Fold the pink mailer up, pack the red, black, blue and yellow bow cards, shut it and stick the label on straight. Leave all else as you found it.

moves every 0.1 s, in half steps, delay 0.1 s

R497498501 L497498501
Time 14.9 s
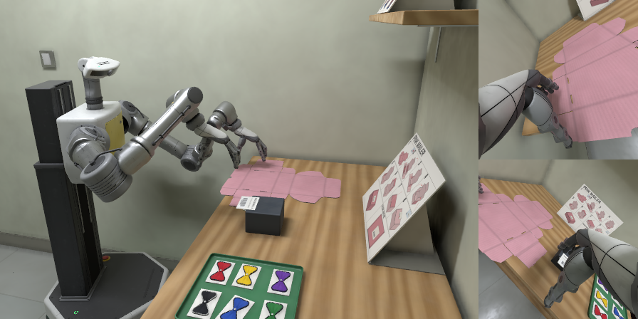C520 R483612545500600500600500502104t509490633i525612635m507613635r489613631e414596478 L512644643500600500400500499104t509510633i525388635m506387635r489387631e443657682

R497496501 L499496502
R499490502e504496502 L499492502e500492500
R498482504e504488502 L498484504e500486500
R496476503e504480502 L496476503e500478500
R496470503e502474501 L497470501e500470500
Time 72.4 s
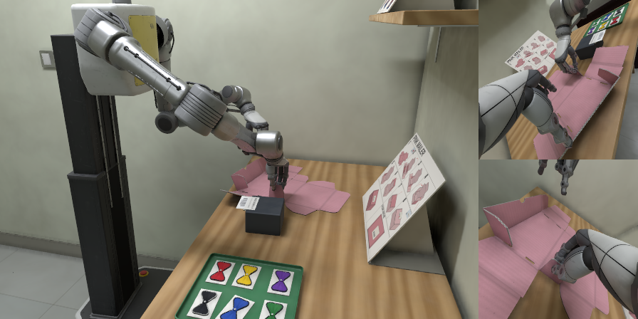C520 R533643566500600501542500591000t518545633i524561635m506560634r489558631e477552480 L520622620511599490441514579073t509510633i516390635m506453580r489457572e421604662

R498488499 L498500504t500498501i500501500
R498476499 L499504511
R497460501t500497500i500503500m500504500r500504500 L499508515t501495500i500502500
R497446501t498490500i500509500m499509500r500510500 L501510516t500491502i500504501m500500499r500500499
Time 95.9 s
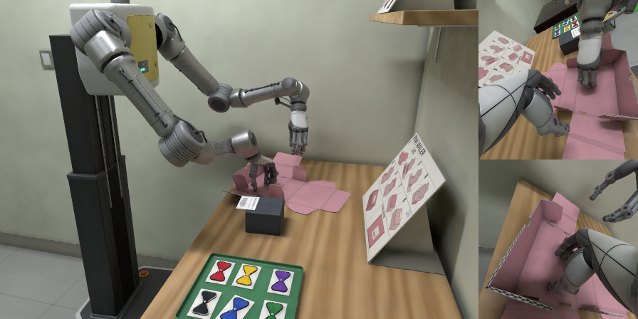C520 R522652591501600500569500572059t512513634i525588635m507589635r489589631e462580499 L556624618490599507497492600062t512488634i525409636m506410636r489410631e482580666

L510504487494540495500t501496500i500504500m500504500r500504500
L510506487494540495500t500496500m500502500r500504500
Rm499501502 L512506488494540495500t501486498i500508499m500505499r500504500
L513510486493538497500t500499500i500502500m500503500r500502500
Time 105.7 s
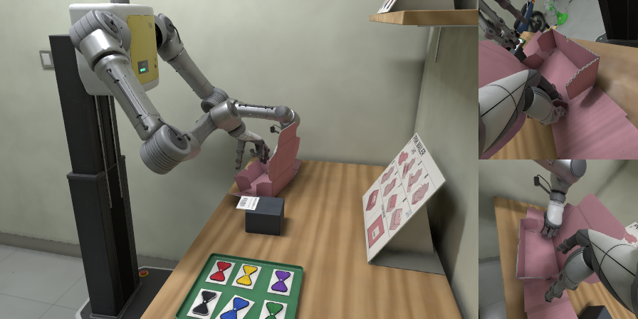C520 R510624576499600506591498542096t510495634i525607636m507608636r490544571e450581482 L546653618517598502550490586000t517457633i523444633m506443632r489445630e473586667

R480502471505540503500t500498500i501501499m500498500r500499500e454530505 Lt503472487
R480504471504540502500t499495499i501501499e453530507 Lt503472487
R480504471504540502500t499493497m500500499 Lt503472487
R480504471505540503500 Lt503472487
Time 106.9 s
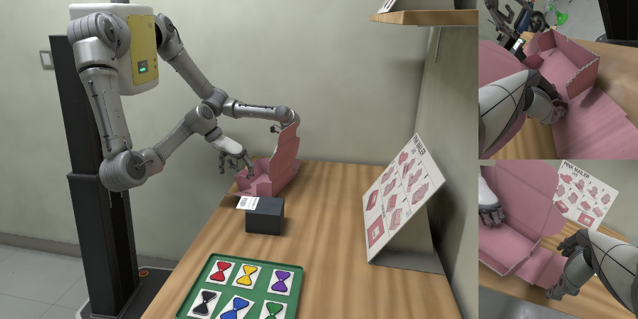C520 R497626558505598518591503459084t511502634i525604636m507600635r490544571e420597490 L546653618517598502550489586000t517457633i523444633m506443632r489445630e474586667

R479518479505540504500t500511500i500499501m500493500r500500498e466516526 Lt503472487
R478520481504540502500t500500499i500500499m500498500r500499501 Lt503472487
R477522483504540502500t500500499i500496499m500498500 Lt503472487
R477522483505540503500t500498500i500498499 Lt503472487
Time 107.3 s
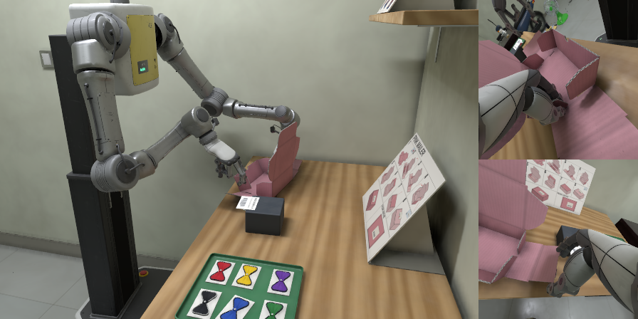C520 R492630553509597521576507435075t512507634i525601636m506596635r490543571e412601496 L546653618517598502550489586000t517457633i523444633m506443632r489445630e474586667

R479520484505536503500i500496500 Lt503472487
R489514490501522503500i500496500 Lt503472487
R497506496499508502500 Lt503472487
Lt503472487
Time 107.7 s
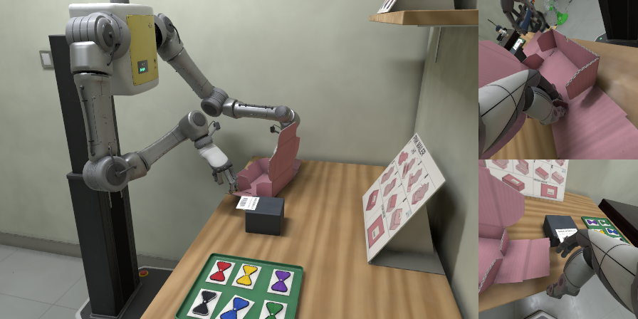C520 R489633550512597521561510421073t511507634i525596635m506595635r490543572e407603501 L546653618517598502549489586000t517457633i523444633m506443632r489445630e474586667

R502500501 Lt503472487
R503510504 Lt503472487
R505550504e496500494 Lt503472487
R507582508e495500497 Lt503472487
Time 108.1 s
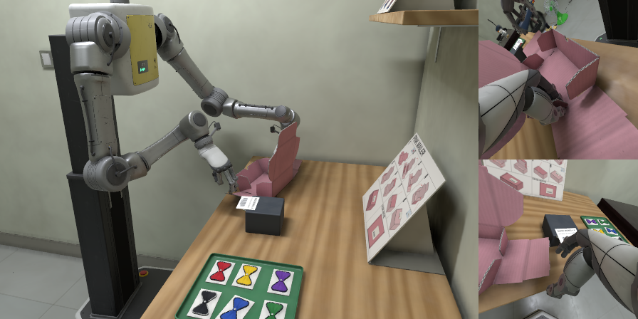C520 R489634551512597521561510421073t511507634i525595635m506595635r490543572e406603500 L546653618517598502549489586000t517457633i523444633m506443632r489445630e474586667

R511560518e504502511 Lt503472487
R517514530499500497500e516504523 Lt503472487
R517474534496496494500e521504521 Lt503472487
R512458536493492488500e521502516 Lt503472487
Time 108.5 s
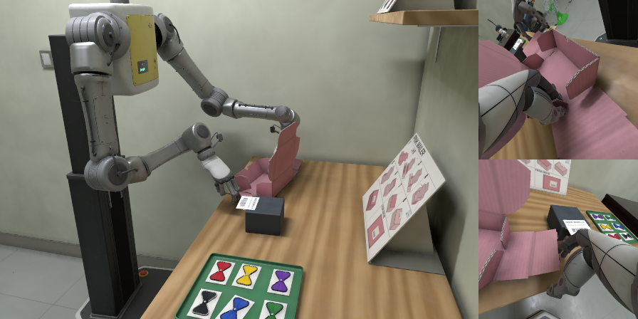C520 R491643555513597520561509421073t511507634i525596635m506595635r490543572e409603503 L546653618517598502549489586000t517457633i523444633m506444632r489445630e474586667

R507456541490490480500e516502512 Lt503472487
R503466546486488474500e513502510 Lt503472487
R499476548480486471500e512500512 Lt503472487
R500484551480484471500i501499501e516500512 Lt503472487
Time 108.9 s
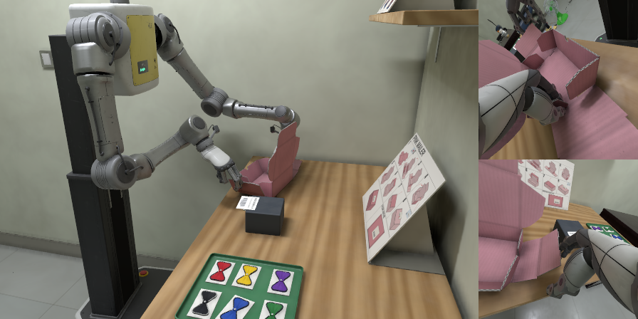C520 R492635562526596513567492426073t511507634i525596635m506595635r490543572e412603506 L546653618517598502550489586000t517457633i523444633m506444632r489445630e474586667

R501490549480484471500i501498501 Lt503472487
R503496546480484471500 Lt503472487
R504502544478484472500 Lt503472487
R506508540478486472500 Lt503472487
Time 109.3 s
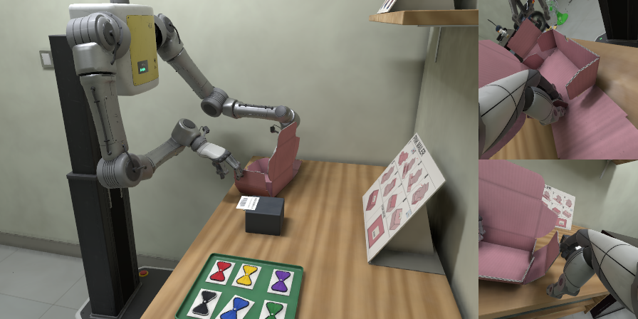C520 R493633571545589503570468436072t511507634i526595636m506595635r490543572e415603509 L546653618517598502550490586000t517457633i523444633m506444632r489445630e474586667

R509512537477488474500i500499499 Lt503472487
R517516534476492476500e532496526 Lt503472487
R522518533478494481500 Lt503472487
R527516528485494489500 Lt503472487
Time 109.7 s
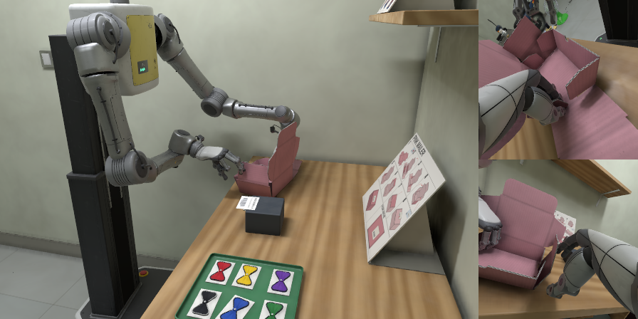C520 R496635578561579492565445449072t511507634i526595635m506595635r490543572e421603515 L546653618517598502549489586000t517457633i523444633m506444632r489445630e474586667

R530510521495494502500 Lt503472487
R534506516505494513500 Lt503472487
R540502510510494520500 Lt503472487
R539500507513492524500i501500501 Lt503472487
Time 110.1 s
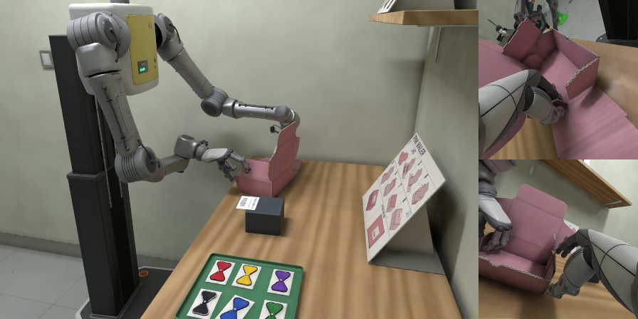C520 R502637583559580493569445452073t511506634i525595635m506595635r490543572e425602518 L546653618517598502550490586000t517457633i523444633m506444632r489445630e474586666

R537500502515490525500 Lt503472487
R532500502514490522500e521494479 Lt503472487
R530502503515488520500 Lt503472487
R525506503514488518500 Lt503472487
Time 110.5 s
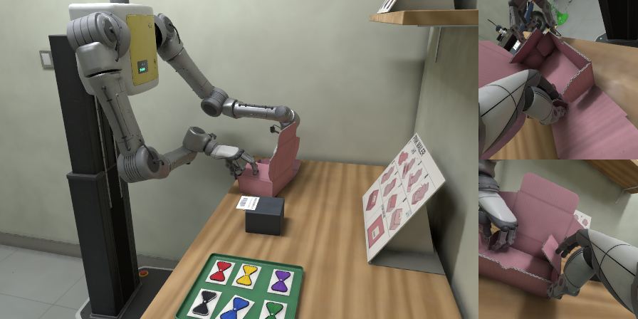C520 R508637584546589504579461452074t511505634i525596636m506595635r490543572e428601514 L546653618517598502549489586000t517457633i523444633m506444632r489445630e474586667

R519508502512486512500t500502500 Lt503472487
R513508501507484508500 Lt503472487
R511510501506480507500t500503500m501501501 Lt503472487
R510514502505480509500 Lt503472487
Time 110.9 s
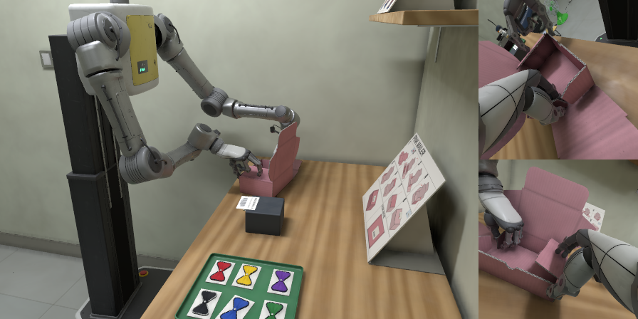C520 R510637584539591514586470458074t511504634i526595636m505595634r490543572e430600509 L546653618518598502549489586000t517457633i523444633m506444632r489445630e474586666

R507514503503486508500t501504500i499501500m502500502 Lt503472487
Lt503472487
R504512502t500507501i499499500m500495501r500501498 Lt503472487
Rt500511500i500496500m499492500r500500497 Lt503472487
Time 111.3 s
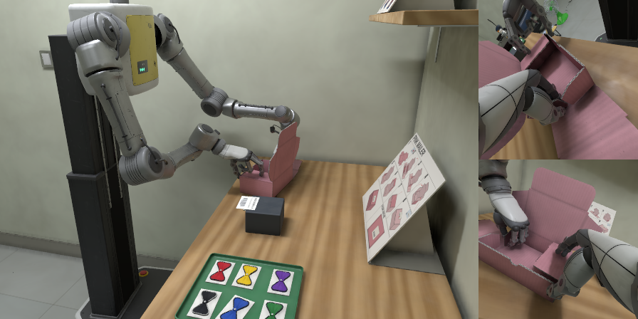C520 R511638585535592518589473465074t511506634i525595636m507598635r490543572e431599506 L546653618518598502549489586000t517457633i523444633m506444632r489445630e474586667

Rt500509500m499493500r500500497 Lt503472487
Rt500507500m499492500r500500497 Lt503472487
Rt500504500i500498500r500500497 Lt503472487
Rt500503500i500500499r500500497 Lt503472487
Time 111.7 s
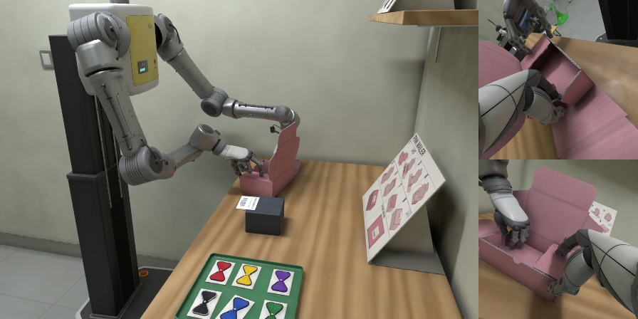C520 R511638585535592518590473465067t512511634i525592636m507598635r490543568e431599506 L546653618517598502549489586000t517457633i523444633m506444632r489445630e474586667

R501510498499494502500t500501500m500493501r500501498 Lt503472487
R500516496495480497500i500502500m500494501e513488467 Lt503472487
R496518494489468495500t499500500r500501501e518480451 Lt503472487
R486518496485464495500r500500502e518480451 Lt503472487
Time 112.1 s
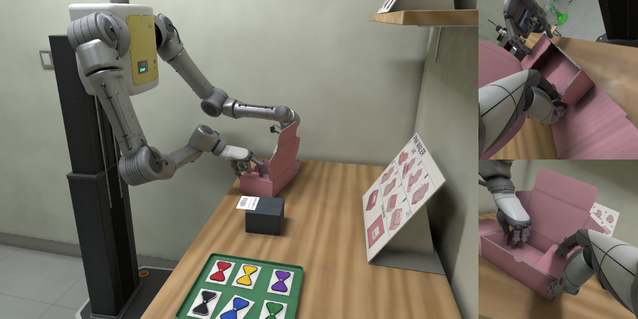C520 R511639584535592519592470474068t512510634i525592635m507596635r490544565e433597501 L546653618517598502549490586000t517457633i523444633m506444632r489445630e474586667

R481516498483464499500r500500502e519480456 Lt503472487
R481514498483466503500i500501500m499495500r500499502e522478457 Lt503472487
R486512496482466505500t500500499e528474460 Lt503472487
R492510494480466504500t500498500i500502500m499496500r500500502e533472462 Lt503472487
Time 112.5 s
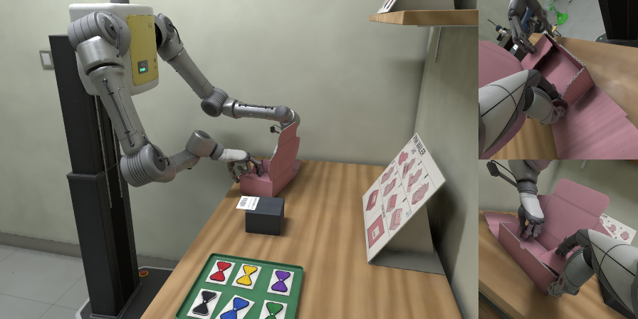C520 R507640584533593516594466500070t512510634i525593636m507599636r490544568e438593493 L546653618517598502549490586000t517457633i523444633m506444632r489445630e474586667

R500510491480466504500i500501500m500494500r500500503e537468462 Lt503472487
R505508489482464505500e544462463 Lt503472487
R506506492489476506500m500493500e532470473 Lt503472487
Rm500493500 Lt503472487
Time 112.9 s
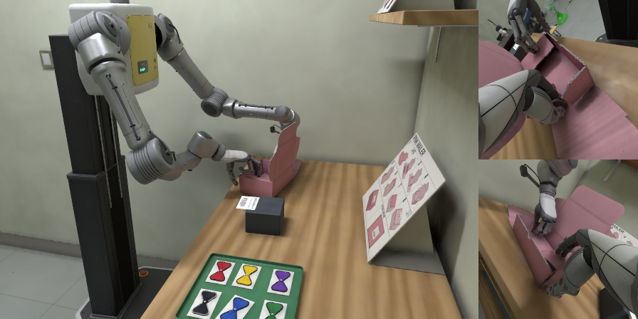C520 R507641582529595511591469527072t512508634i525594636m507597635r490544571e445586486 L546653618517598502549490586000t517457633i523444633m506444632r489445630e474586667

Lt503472487
R501500503500500500500 L501500503t503472487
Rm500494500 Lt503472487
Lt503473487
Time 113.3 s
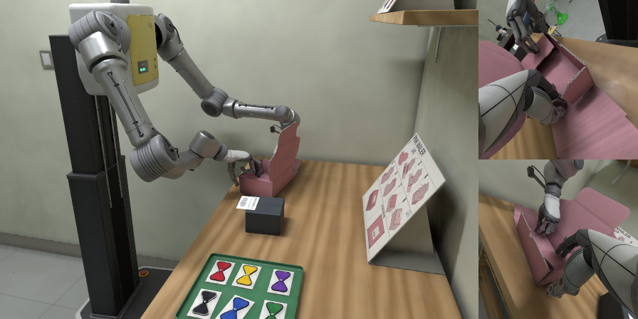C520 R508641582529595511591469529070t512508634i525594636m507593635r490544571e445586486 L546652619517599502550490586000t518456633i524442634m507443633r489444631e474586667

Rm500497500 Lt503473487i498515493m499505498r500504498
L498504499t503474487
Rm499498500 Lt503473487
R496504498 L498504499t503471485i497516492m500505497
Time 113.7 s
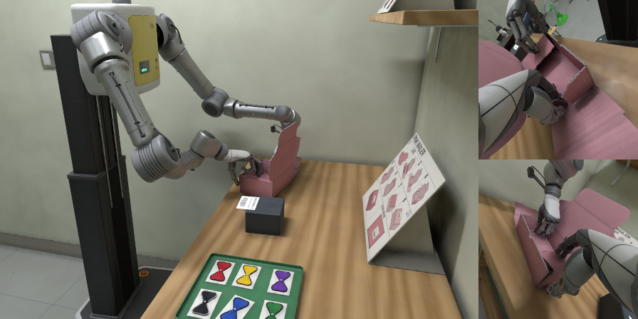C520 R508641582529595511591469529070t512508634i525594636m507593635r490544571e445586486 L546652619517599502550490586000t518456633i525443634m506443633r489444631e473586667

R495508496498498504500 L494516499t504467482i496518491m500507496r500505498
R493510492496494505500m500498500 L488530497t504465481i496520490m500508496
R498510490491484505500m500499500 L487534499t504464481i495518492m500507497
R507508490485474504500t500507500i500497500m500495500r500500499 L488532501500500500500t505463481i494516493
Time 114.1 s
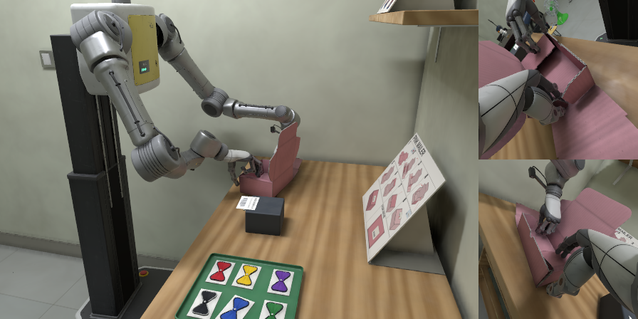C520 R507641581527596510590471532071t512508634i525594636m507596635r490544571e447584484 L546653618518598502549489586000t517458633i526445633m506445632r488446630e473586667

R516508490482468505500t500507500r500500498 Lt505463480
R518508491480466504500t500506500e559448481 Lt505462480i496516492
R517508492480464504500t499502500m500497500r500500498e561446487 Lt505462480
R516508494481464502500t499501500e559446492 Lt505462480
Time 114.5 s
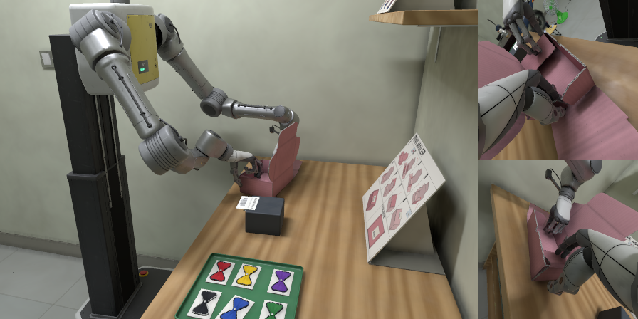C520 R510642579524597504581477555061t513514634i525592636m507592635r490544569e458575481 L545653618518598502549489586000t517458633i524446633m506446632r488447630e473586667

R512508497483470503500t499500500 Lt505462480
R510506498486478502500t499501500 Lt505462480
R509504500488484501500t499501500 Lt505462480
R508504502491488500500t499500500 Lt505462480
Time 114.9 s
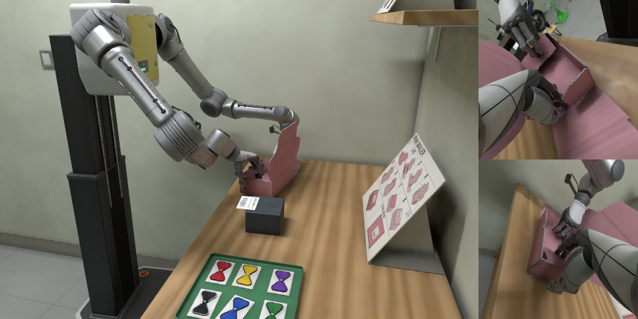C520 R512643579523597498568485571061t513514634i525591636m507591635r490544568e466567481 L545653618518598502549489587000t517459633i525446633m506446632r488447630e473587667

R509504504491488500500t499500500 Lt505462480
R507504503491488500500t499500500 Lt505462480
R507506503486482498500t499500500 Lt505462480
R506510501482478496500t499500500 Lt505462480
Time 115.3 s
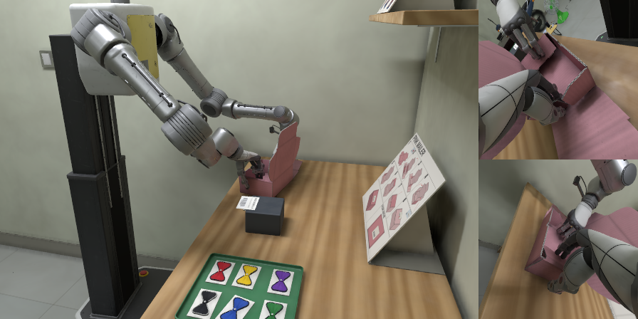C520 R513644579525597494562489578060t513514634i525591636m507590635r490544568e470563483 L545653618518598502549489587000t517459633i525446633m506446632r488447630e473587667

R506516501479484497500t500505499i500495500m500495500 Lt505462480
R505520498480494500500t500505499m500495500 Lt505462480
R504522500479496503500t500505499i500494500m500495500e537476539 Lt505462480
R504520502474492508500t500505500i500495500m500495500e549464547 Lt505462480
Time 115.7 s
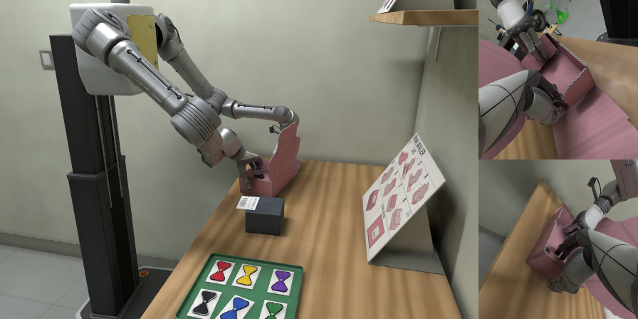C520 R514647578528595484554499584052t513519634i525588636m507586635r490544568e477559488 L545653618518598502549489587000t517459633i525446633m506446632r488447630e472587667

R502516501475494510500t500505500i500495500 Lt505462480
R500512500481500509500t500504500i500495500m500496500 Lt505462480
Rt500504500i500495500m500496500 Lt505462480
R499502497499500502500t500504499i500495499m500496499 Lt505462480
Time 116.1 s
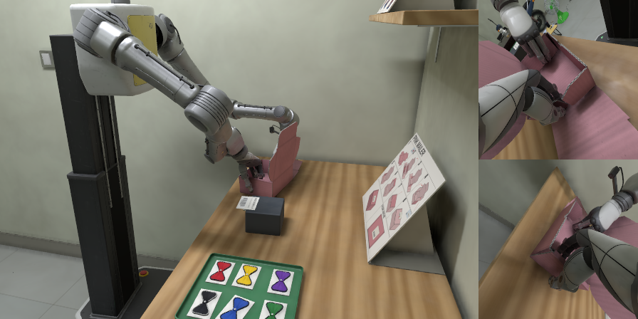C520 R514650578523593471551514585042t514524634i525583636m507580635r490544568e483555495 L545653618518598502549489587000t517459633i525446633m506446632r488447630e472587667

R498500495508496497500t500504499i500495499m500496499 Lt505462480
R496498494512494493500t500503500i500495500m500496500 Lt505462480
R495498491518494491500t500502500i500496500m500497500 Lt505462480
R495498491520492490500t500502500i500496500m500497500 Lt505462480
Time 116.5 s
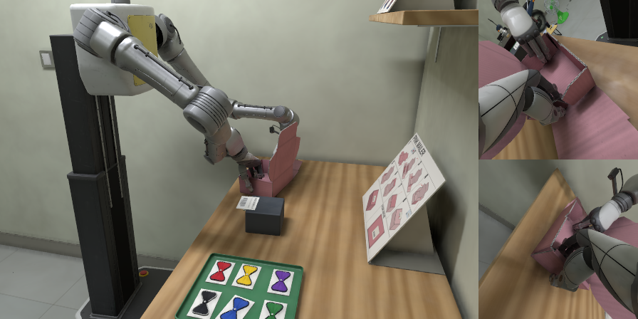C520 R514649577527593476549508587034t515528633i525580635m507577635r490544568e479558490 L545653618518598502549489587000t517459633i525446633m506446632r488447630e472587667

R495500491520492490500t500503499i500495499m500496499 Lt505462480
R497500492520492490500t500503499 Lt505462480
R498500495519492491500t500503499i500495499m500496499 Lt505462480
R499502493515494492500t499503500r500500499 Lt505462480
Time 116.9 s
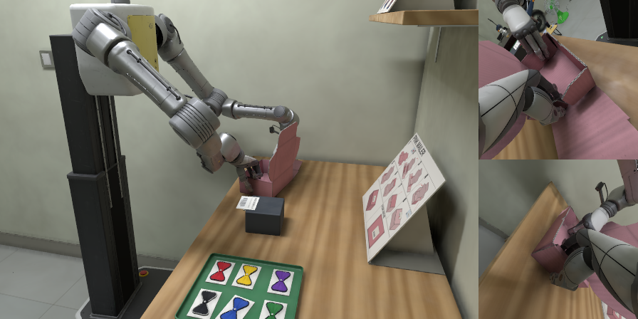C520 R514649577534594491544493589029t516531632i526577635m507575635r490544568e470564482 L545653618518598502549489587000t517459633i525446633m506446632r488447630e472587667

R498502495510496493500t499504500i499495499m500496499 Lt505462480
Rt500504499i499495499m500495499 Lt505462480
Rt500505499i499494499m500494499 Lt505462480
R500500500t500506499i499494499m500494499 Lt505462480
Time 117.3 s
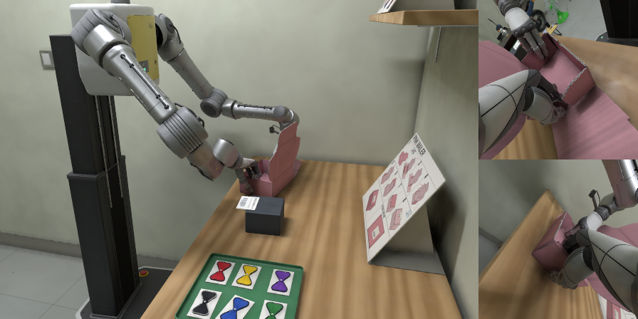C520 R514649576537593497542486590021t516536632i525574635m507572634r490544567e466567480 L545653618518598502549489587000t517459633i525446633m506446632r488447630e472587667

Rt500506499i500494499m500494498r499501499 Lt505462480
Rt499506498i500494499m500494498 Lt505462480
Rt500507498i500493499m499493498 Lt505462480
Rt500508498r500500499 Lt505462480
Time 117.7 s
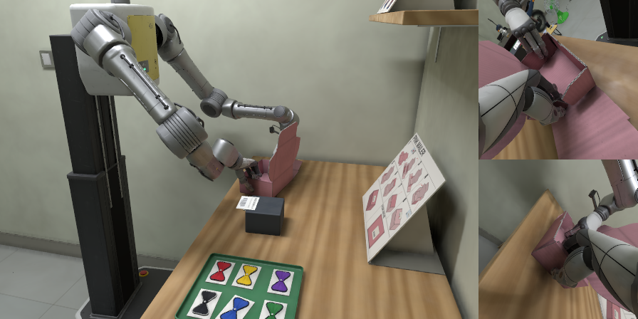C520 R514649576537593497542486590012t517540631i525569634m507568634r489545566e466567479 L545653618518598502549489587000t517459633i525446633m506446632r488447630e472587667

Rt500509498i499493499m500493498 Lt505462480
Rt500510497i499492499m500492498 Lt505462480
Rt500512496i499491498m500491497 Lt505462480
Rt500514495i499490497m499490496r500500499 Lt505462480
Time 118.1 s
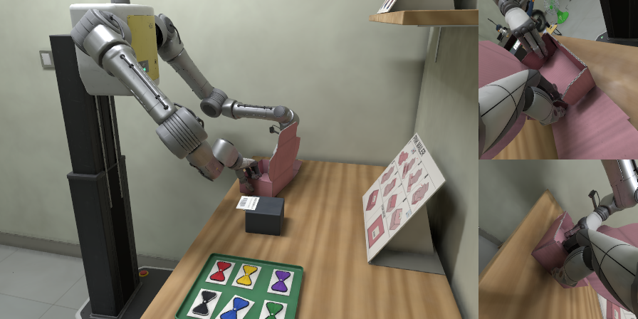C520 R514649576537593497542486590010t517541632i525567635m507567635r489545565e466567479 L545653618518598502549489587000t517459633i525446633m506446632r488447630e472587667

Rt501516494i498490497m499489496 Lt505462480
Rt501517494i498489497 Lt505462480
Rt501518493i498490497m500489496 Lt505462480
Rt501519492i499491497m500490496r500501499 Lt505462480
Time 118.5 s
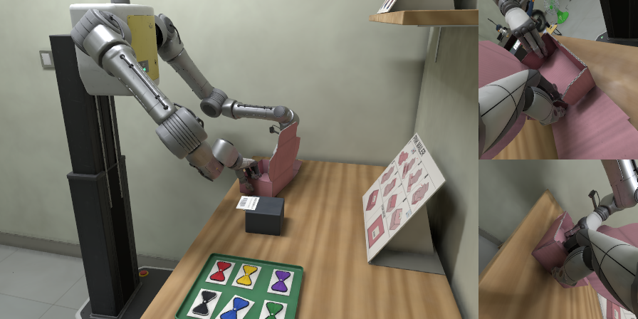C520 R514649576537593497542486590004t518543632i525563634m506563634r489545564e465567479 L545653618519598502549489587000t517459633i525446633m506446632r488447630e472587667

Rt501520491i499490496m499489495 Lt505462480
Rt501522491i499489496m499488495 Lt505462480
R501502503498502504500t501522491r500500499e514488507 Lt505462480
R503504504491504514500t501522490i498488496m500487495r500500498 Lt505462480
R505510504488506521500t501518493i498490497m499489496r500501498 Lt505462480
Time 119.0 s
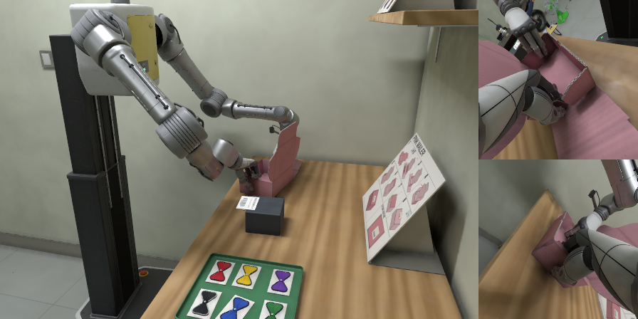C520 R514649576536593496542487590004t518543632i526563634m507563634r489546563e469563481 L545653618519598502549489587000t517459633i525446633m506446632r488447630e473587667

R504518502489506524500t500515494i498492497m499492496r500501498 Lt505462480
R503526499491506520500t500513495i499494498m499494497 Lt505462480
R503534499494504513500t501512496m500493498 Lt505462480
R499538497t501512496m500494498 Lt505462480
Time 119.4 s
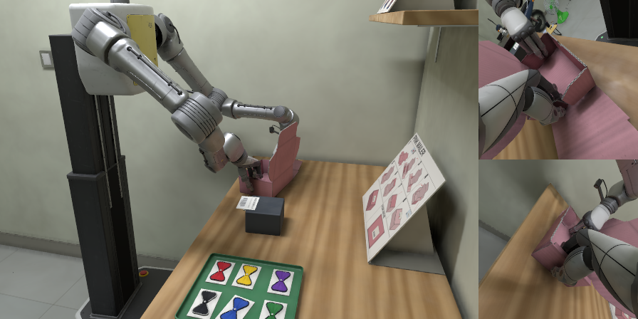C520 R514649577523597489546499589004t517541633i525562634m506561633r489547559e477557486 L545653618519598502549489587000t517459633i525446633m506446632r488447630e473586667

R498540495t501512496i499496499m500495499 Lt505462480
R498542495t501512496i499497499 Lt505462480
Rt501512496m500497499 Lt505462480
Rt501512496i500498499 Lt505462480
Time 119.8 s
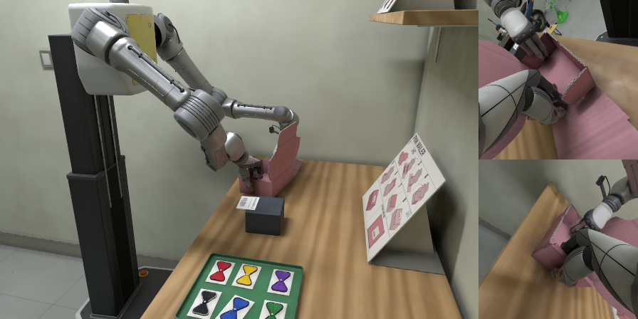C520 R514650577523597488546500589005t517539633i525560634m507560634r489546557e477557487 L545653618519598502549489587000t517459633i525446633m506446632r488447630e473586667

Rt501512497 Lt505462480
Rt501512496 Lt505462480
Rt501512496 Lt505462480
Rt501512496 Lt505462480
Rt501515495i499497499m499496498 Lt505462480
R497542492t501517494i499496499m499495498 Lt505462480
R497544492t501517494 Lt505462480
Rt501517494 Lt505462480
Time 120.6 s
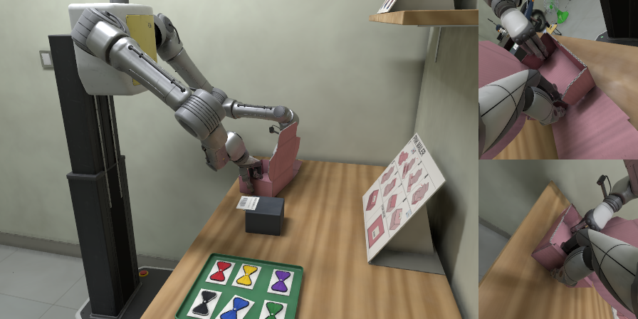C520 R514650577523596487546501589005t517539633i525559634m506559633r489546556e478557487 L545653618519598502549489587000t517459633i525446633m506446632r488447630e473586667

Rt501517494 Lt505462480
Rt501517494 Lt505462480
Rt501517494 Lt505462480
Rt501517494 Lt505462480
Rt501517494 Lt505462480
Rt501517494 Lt505462480
Rt501517494 Lt505462480
Rt501517494 Lt505462480
Rt501517494 Lt505462480
R497542492t501516495i500497499m500496499 Lt504466483i496513494m500503498
R495530491t501515495i500498499m500497499 Lt503472488i497510496m500501500r500501500
R495522491t501514496 Lt502482494i498506498
R496522494t501513496 Lt500496499i500502500m500501500r500501500
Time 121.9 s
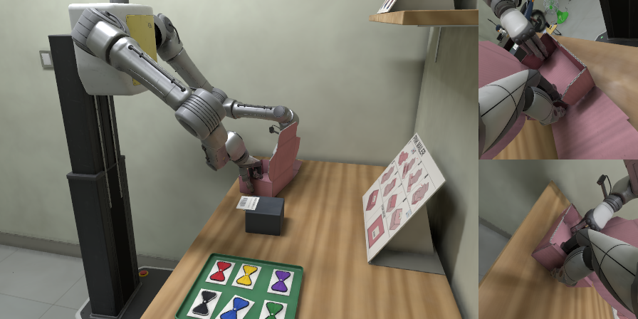C520 R514650577523597487546501589005t517540633i525561634m507560634r489546557e478556487 L545653618519598502549489586000t517459633i525446633m506445633r488447630e473587667

Rt501512496i499497499 Lt500500499i501500500m500500499r500500499
Rt501512496m500496498 Lt500500499i501498500r500499500
Rt501511496 Lm500498500r500498500
Rt501511496i500497499 Lt500499500i501495502m500494503r500495501
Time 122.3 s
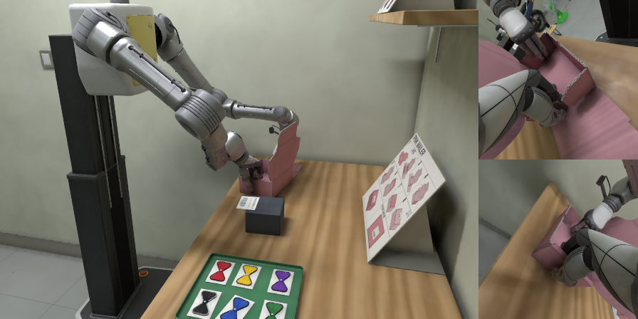C520 R514650577523597487546501589005t517540633i525561634m507561634r489546558e477557486 L545653618519598502549489586000t517462633i525447631m506445632r488446630e473587667

Rt501511496 Lt500497500i500494503m500495503r500495501
Rt501511496 Lt500492498i499496502m500499501r500499501
Rt501511496 Lt501488497i499499502m500502500
R498526495t501511496 Lt501488497
R499538497t501511497m499497499 L496526505t501488497
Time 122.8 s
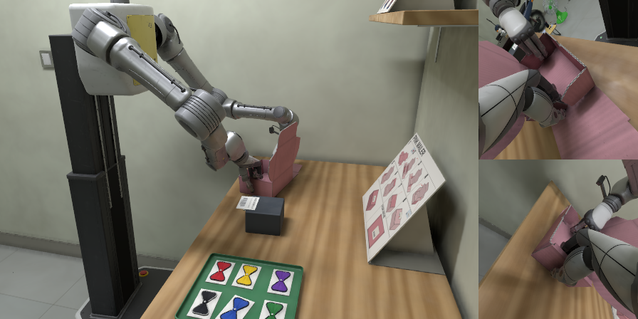C520 R514650577523596487546500589005t517539633i525561634m507561634r489546558e477557486 L545653618519598502549489586001t517462633i523447632m506443634r488443631e472587667

R499548497t501511497 L496524505t501488497
R498548495t501512496m500497499 Lt501490497i501497501m500499500
Rt501513496 L497524505t501491497i501496501
Rt501513496 Lt500492498i501495502
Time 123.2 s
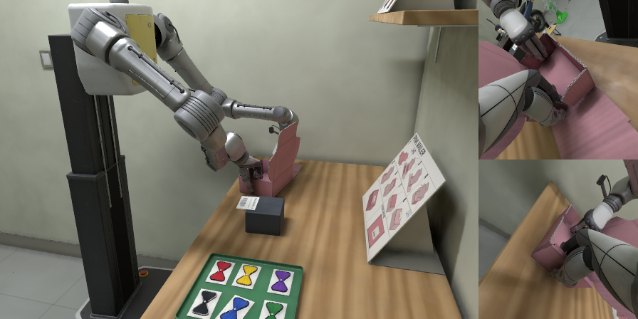C520 R514650577524596487546500589006t516537634i525560633m506559633r489546556e477557487 L545653618519598502549489586001t517462633i523447632m506443634r488444631e473586667

Rt501513496 Lt500492498i501497502
Rt501513496 Lt501489497i500498501m500501500
Rt501513496 Lt501489497
Rt501513496 Lt501488497i500499501r500501500
Rt501513496 Lt501489497
Rt501513496 Lt501489497
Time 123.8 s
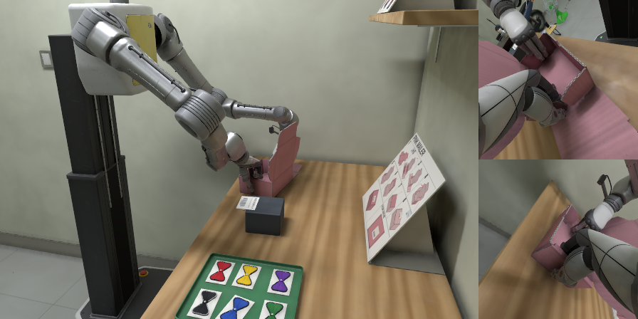C520 R514650577523596487546501589006t516537634i525560633m507559633r489546556e478557487 L545653618519598502549489586000t517461633i523447632m506443634r488444631e473587667

Rt501513496 Lt501490497i501498501
Rt501513496 L504502502500500500500t501491497
Rt501513496 Lt501491497
Rt501514496 L503504499t500491498i500500501
Rt501514496 Lt500493498
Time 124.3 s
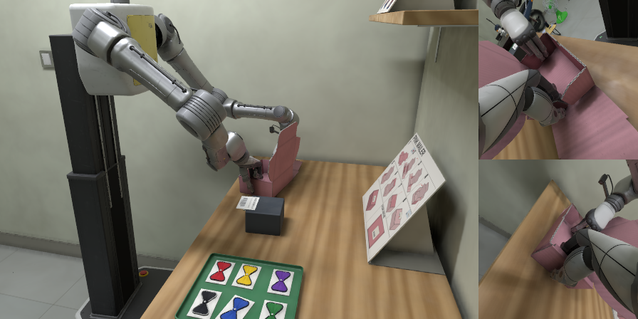C520 R515651578523596486546502589007t516536634i525559633m507558633r489546555e478557488 L545653618519598502549489586000t517460633i524444633m506443634r488445631e473587667

Rt501515496
Rt501515496 L501500498
Rt501515496
Rt501515496
Rt501515496
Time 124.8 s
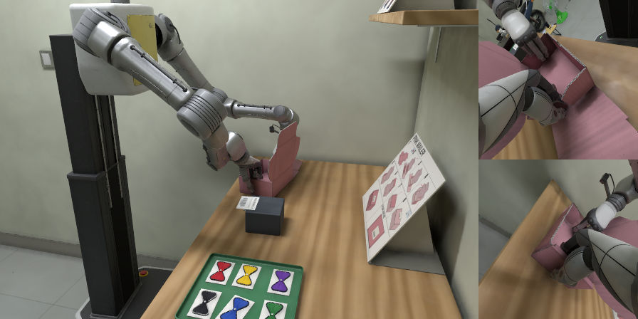C520 R515651578523596486546502589006t516536634i525559633m507558633r489546555e478557488 L545652618519598502549489586000t517460634i524445633m506443634r488445631e473586667

Rt501515496 L501500498
Rt501515495
Rt501515495 Lt501491498i500502500m500501500r500501500
Rt501515495
Rt501515496
R495534491t501515496 Lt500495498i500501499
R495518491t501515496 Lt500500499i500500499
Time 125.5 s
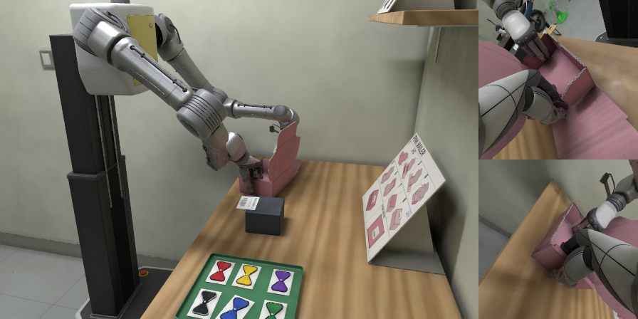C520 R515651577523596486546502589006t516536634i525559633m507558633r489546555e478557488 L545652618519598502549489586000t517460634i524445634m506444634r488445631e473586667

R495508491t501514496 Lt500501500i500499500m500499500r500499500
Rt501514495 Lt500501500m500498500r500498500
Rt501515496i499497500m500496499 Lt500501500i500499500r500498500
Rt501514495 Lt500501500i500498500m500498500r500498500
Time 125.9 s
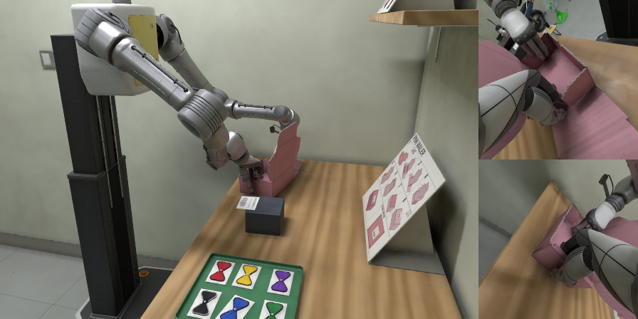C520 R514650577522597487546502589006t516538634i525560634m507560634r489546558e478557486 L546652618519598502549489586003t516462634i524444633m506443634r488444631e472587667

Rt501514495i499496499 Lt499504500i500495500m500496500r500496500
R498512495t501514496
Rt501514496
Rt501514496 Li500498501
